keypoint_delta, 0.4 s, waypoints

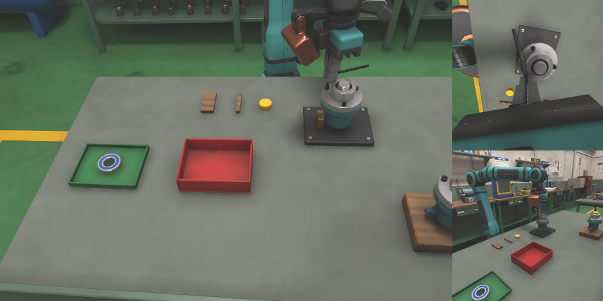R 183 525 700, -1 100 0, 29 0 -96, 4. Camera 662, -5 73 68, 100 7 0

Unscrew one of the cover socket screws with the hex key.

R495500504492500479516500515
